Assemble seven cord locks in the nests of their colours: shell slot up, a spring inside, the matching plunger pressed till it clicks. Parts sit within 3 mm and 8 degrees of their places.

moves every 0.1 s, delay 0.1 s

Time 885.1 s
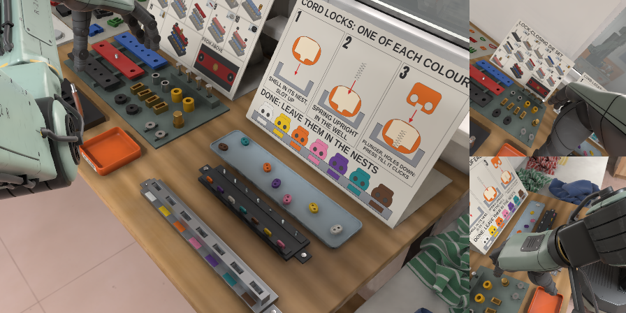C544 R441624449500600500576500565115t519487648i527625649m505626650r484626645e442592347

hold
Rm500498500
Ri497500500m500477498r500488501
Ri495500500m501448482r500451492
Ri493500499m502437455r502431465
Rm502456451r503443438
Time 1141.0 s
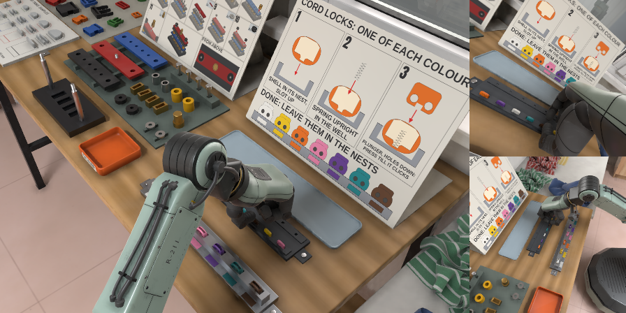C544 R509675388500600500584500554000t522543629i524570631m508552589r487549580e451652297

R500511500
R500508500
hold
hold
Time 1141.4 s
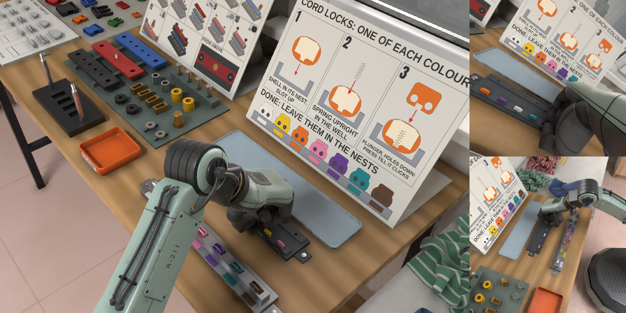C544 R509678388500600500584500554000t522543629i524570631m508552589r487549580e450652296

Rt500502500i500498500
Rt500505500i500495500
Ri500495500
Rt500504500i501494500
Rt500500499i500499499
Rt501502498i501496497m500500499r500500499
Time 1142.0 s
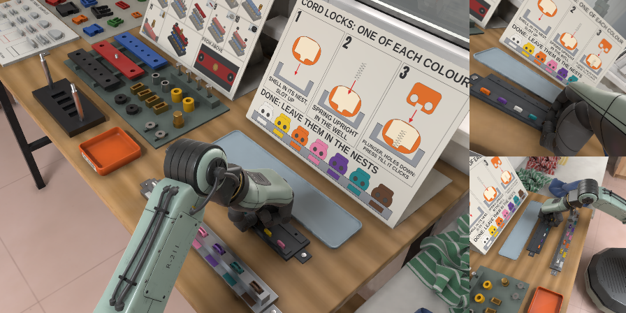C544 R509678388500600500584500554000t522547629i525566632m508552589r487549580e450652296

Rt501503498m500500497r500500497
Rm500500496r500500496
Rt500504498m500500496
Rt501505498i501496498m500500496r500500497
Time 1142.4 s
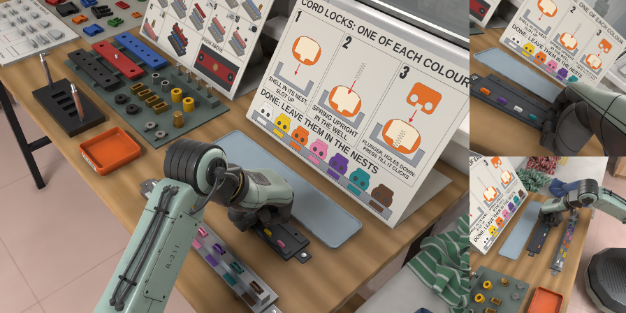C544 R509678388500600500584500554000t522547628i525565630m508552586r487549577e450652296

Ri501495498m500500497r500501497
Rt501506497m500500497r500501497
Rt501507497i501494497m500501497r500501497
hold
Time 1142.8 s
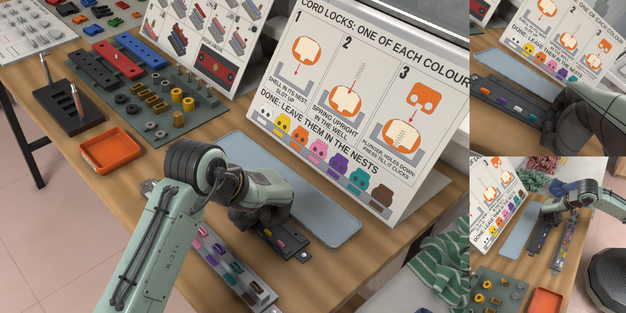C544 R509678388500600500584500554000t523547629i525565631m508553582r487549573e450652296

Rt501508496i501493496m500500498r500501498
Rt501509495i501492495m500500498r500501498
hold
Rt501510495i501491495m500501498r500501498
hold
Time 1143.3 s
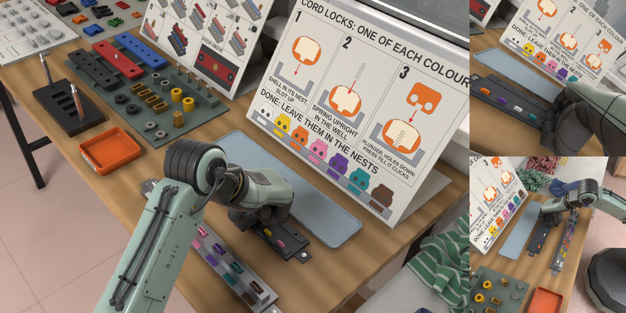C544 R509678388500600500584500554000t522548629i525565631m508553578r487551569e450652296

hold
R500500500
R500498500
R500495500m500500499r500500499
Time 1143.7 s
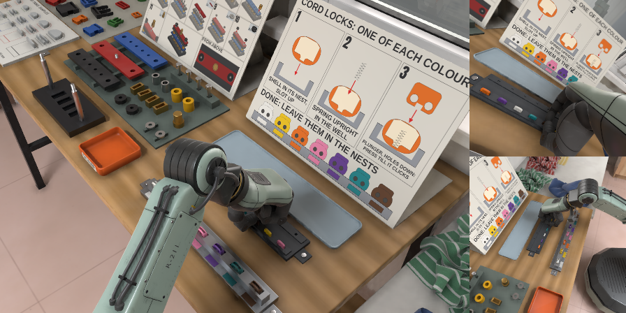C544 R508678388500600500584500554000t522548629i525565631m508554577r487552568e450652296

R500492499
R500488497
R500485492
R500487477
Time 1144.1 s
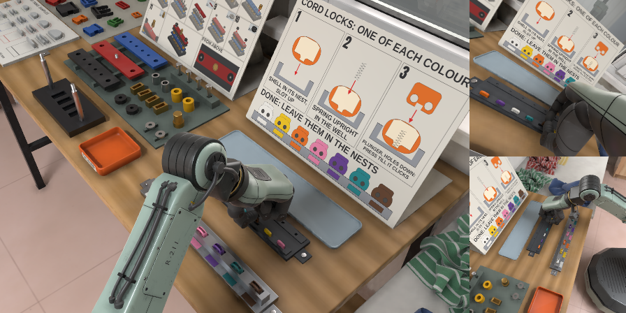C544 R508674387500600500584500554000t522548629i525565631m508554576r487552567e451652297

R500490462
R500491452500501500500
R499491448
R499492449
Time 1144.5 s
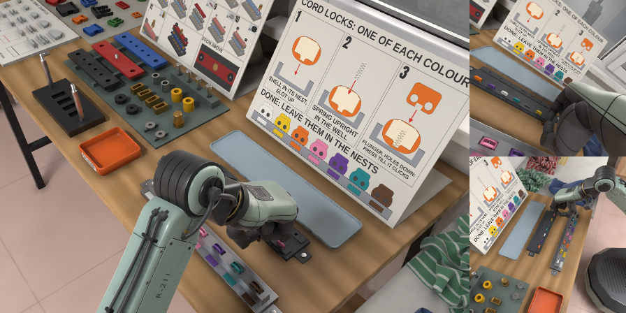C544 R508669370500600501584499554000t522548629i525565631m508554576r487552567e448655288

R500494455
R500499468
R500504480
R500504491
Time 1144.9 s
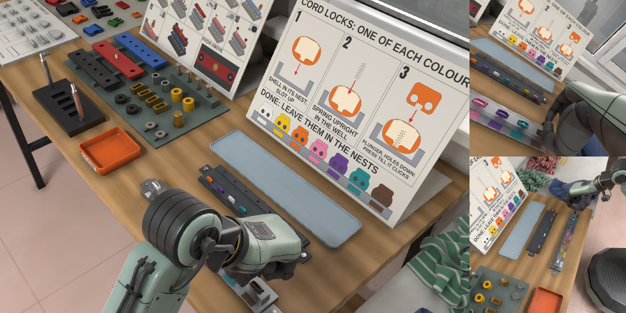C544 R508667353500600501584499554000t522548629i525565631m508554576r487552567e443657276

hold
hold
R500502500
R499504499
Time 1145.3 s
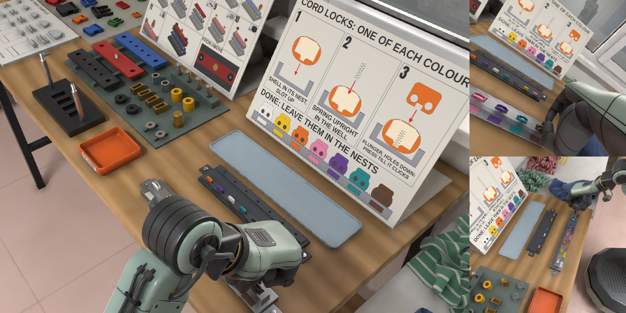C544 R508668352500600500584500554000t522548629i525565631m508554576r487552567e442658274

R499505499
R499505500
R500504500
R500503500
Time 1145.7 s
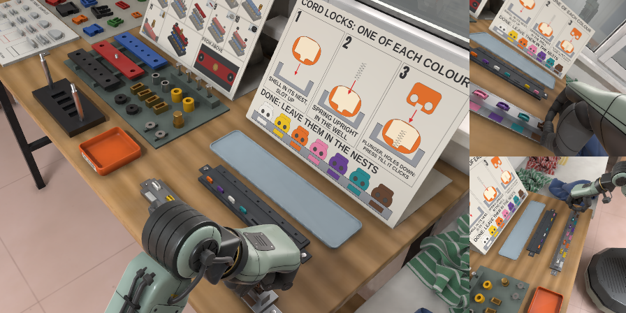C544 R508670352500600500584500554000t522548629i525565631m508554576r487552567e441658273

R501502500
R501501501
R501500501
R501500501
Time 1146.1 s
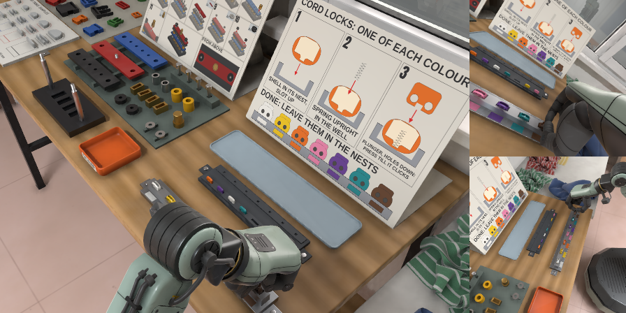C544 R508671352500600500584500554000t522548629i525565631m508554576r487552567e441658273

R502500501
hold
R500500500
hold
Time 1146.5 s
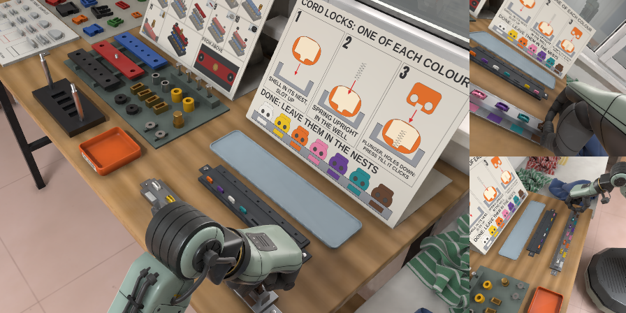C544 R508671352500600500584500554000t522548629i525565631m508554576r487552567e441658273

R499501500
R499501499
hold
hold
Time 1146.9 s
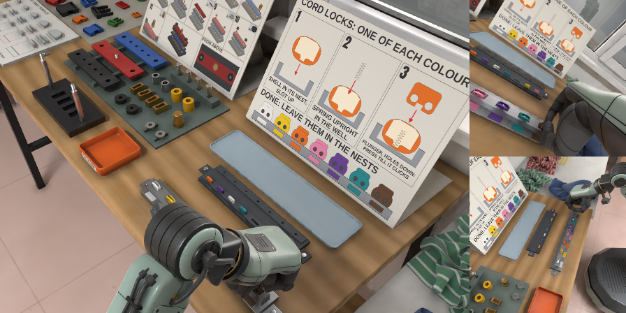C544 R508671352500600500584500554000t522548629i525565631m508554576r487552567e441658273

hold
R499502500
R499504500
R499505500
R500505499
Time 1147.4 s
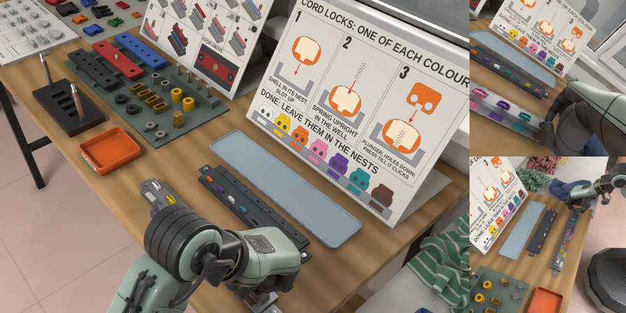C544 R508672352500600500584500554000t522548629i525565631m508554576r487552567e441658272

R500504499
R500505500
hold
hold
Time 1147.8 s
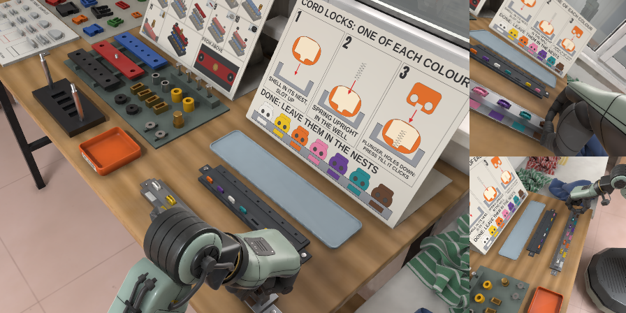C544 R508673352500600500584499554000t522548629i525565631m508554576r487552567e440658272

R500500501500500500500
hold
Rt503510494i502491495
R500501500
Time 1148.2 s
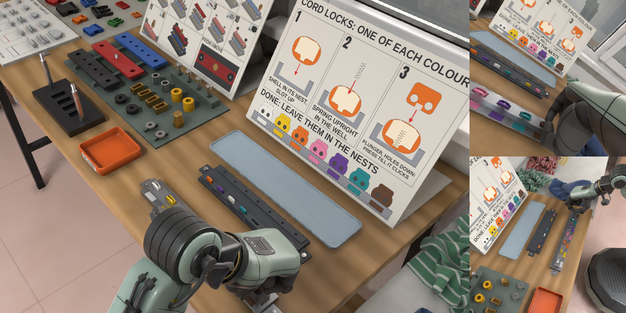C544 R508672352500600500584499554000t522548629i525565631m508554576r487552567e440658272

Rt502509495i501493496
Rt501504498i500497498
Rt499500500i499500500
Rt500499500i500501500
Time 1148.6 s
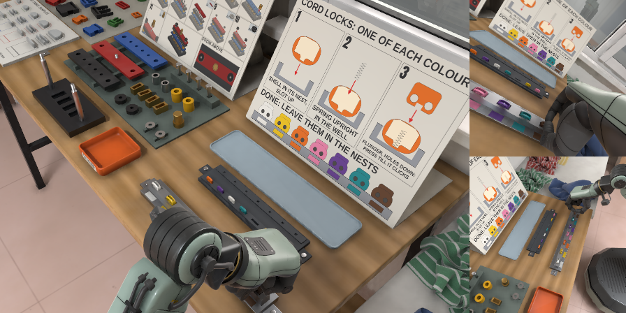C544 R508672352500600501584499554000t522548629i525565631m508554576r487552567e440658272

hold
Rt500498500i500502500
Rt500496500i499503500
Rt500494501i499504500
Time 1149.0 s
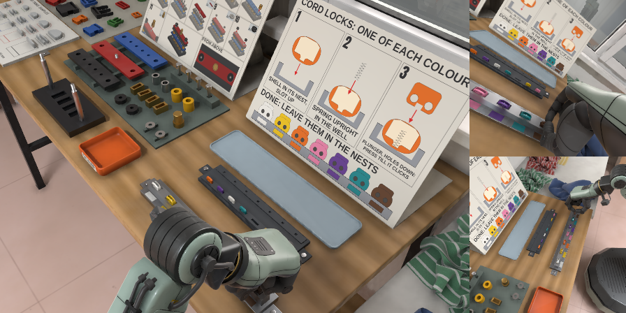C544 R508673352500600500584499554000t522547628i525566631m508554576r487552567e440658272

Rt500495501
Rt501499500i500502500m500499505r500498504
Rm500500507r500499506
Rm500500507r500499506
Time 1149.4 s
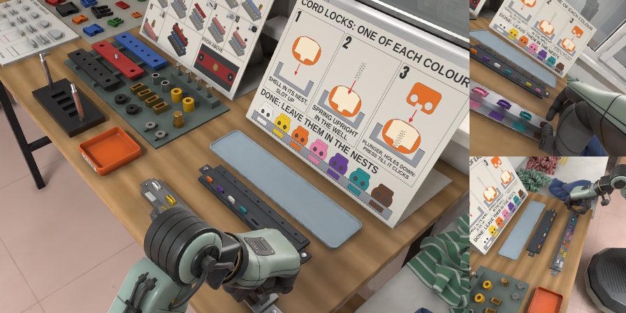C544 R508673352500600500584500554001t522542629i524570631m508554577r487551568e440658272

Rm500501505r500499507
Rr500499506
Rm500500503r500499505
hold
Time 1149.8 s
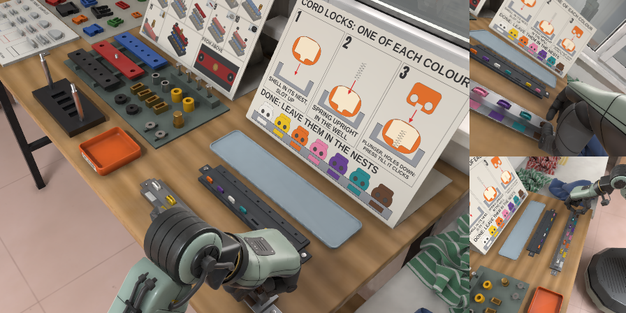C544 R508673352500600500584499554001t522542628i524571631m508554585r487549577e440658272

R499495504m500500502
R498490511m500500502
R497493527
R496501545m500499501
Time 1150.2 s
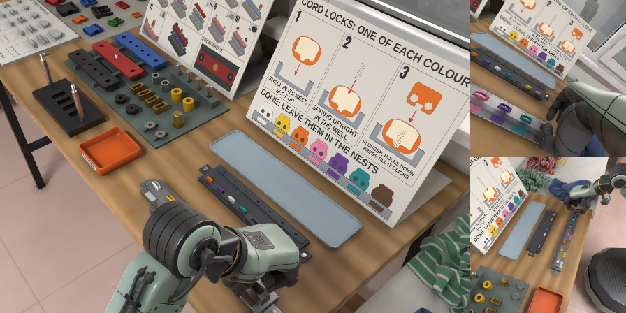C544 R508670354500600501584499554001t522542628i524571631m508554588r487549580e441658274

R494505555m500499501
R493504557m500499501
R493503556
R494504553
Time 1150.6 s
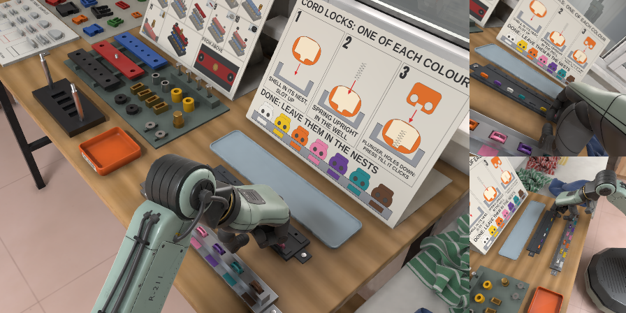C544 R505672376500600500584500554000t522542628i524571631m508553589r487549580e447655289

R495506540
R497508525
R499507511
hold
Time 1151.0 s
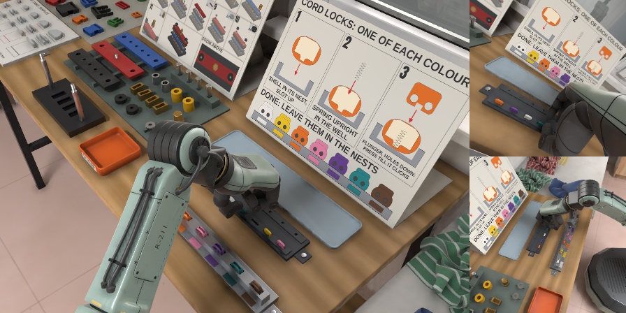C544 R503674394500600499584500554000t522542628i524571631m508552590r487549580e450651301

hold
R500506499500500500500
R500511500
R500508500
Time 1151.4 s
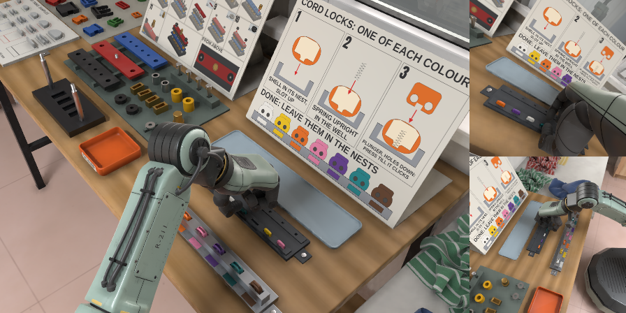C544 R503676395500600500584500554000t522542628i524571631m508552590r487549580e450651300

hold
hold
hold
R500499500
hold
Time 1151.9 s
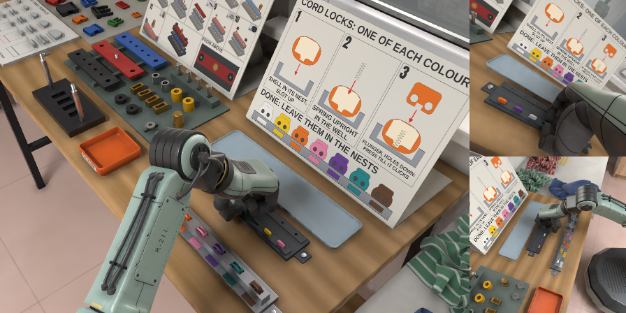C544 R503678395500600500584500554000t522542628i524571631m508552590r487549580e449651300

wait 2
Rt500503500i500496499
Rt500505500i501494499
Ri501495500
Rt500504500i501495500
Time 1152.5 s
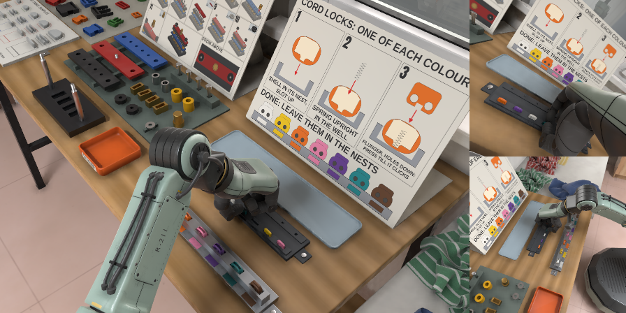C544 R503678395500600500584500554000t522545628i525567630m508552589r487549580e449651300

Rt500503500i500497500
Rt500500499i500499499
Rt501503497i501495497m500500498r500500498
Rt501507496i501492495m500500496r500500496
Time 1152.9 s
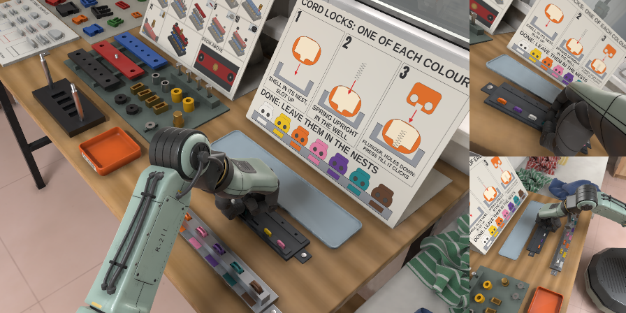C544 R503678395500600500584500554000t522547629i525565631m508552589r487549580e449651300

Rt501509496i501491495
Rm500500496r500500496
Ri502491495m500500496r500500497
Rm500500496r500500497
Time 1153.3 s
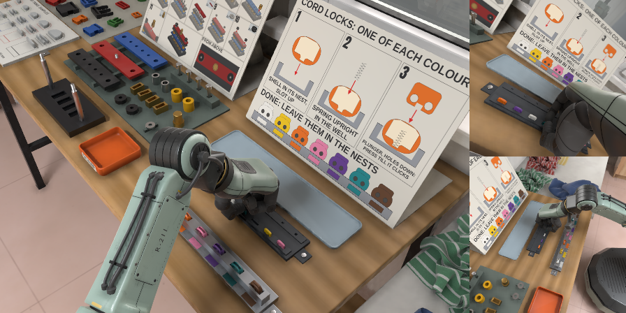C544 R503678395500600500584500554000t522547628i525564631m508552585r487549575e449651300

Rm500500496r500501497
hold
Rt501509495m500500496r500501497
R500500500
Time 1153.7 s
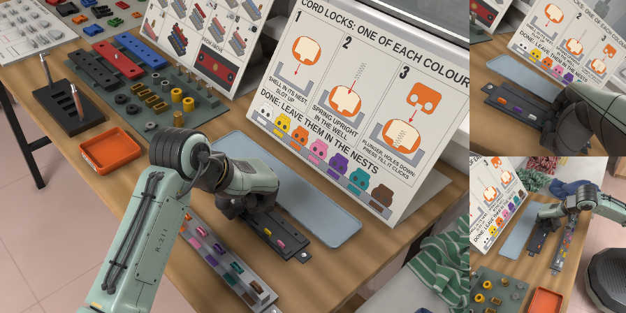C544 R503678395500600500584500554000t522547629i525564631m508553580r487550571e449651300

R500499500m500501497r500501497
R500496500
R500494500
R500491499
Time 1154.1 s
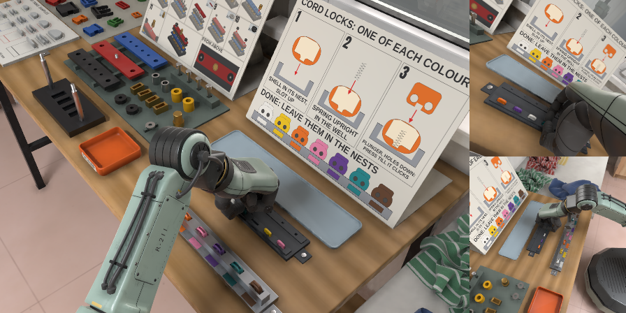C544 R503677395500600500584500554000t522547628i525564631m508553576r487551568e449651300

R500486497
R499486487
R498489471
R496491458
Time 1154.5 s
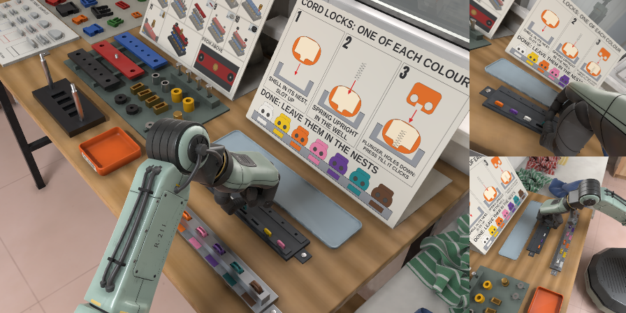C544 R503672392500600500584500554000t522547628i525564631m508554576r487551568e450651300

R496491452
R496491452
R497492454
R497496463
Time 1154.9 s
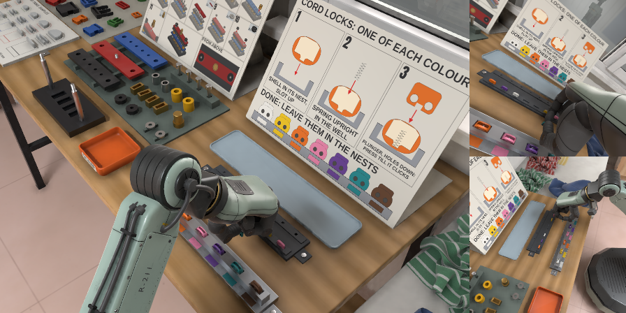C544 R501668373501600501584499554000t522547628i525564631m508554576r487551568e445655286

R498503476
R499505488
hold
hold
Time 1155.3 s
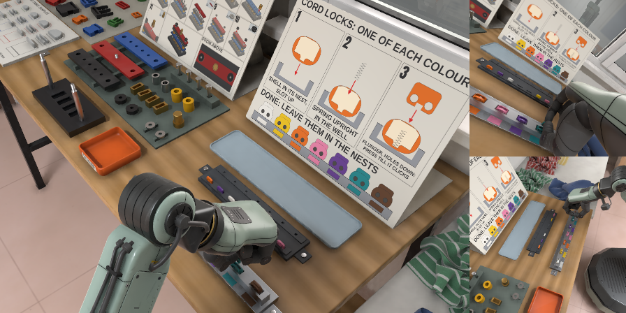C544 R500668361500600501584499554000t522547628i525564631m508554576r487551568e442657277

hold
hold
R500502499
R499505499
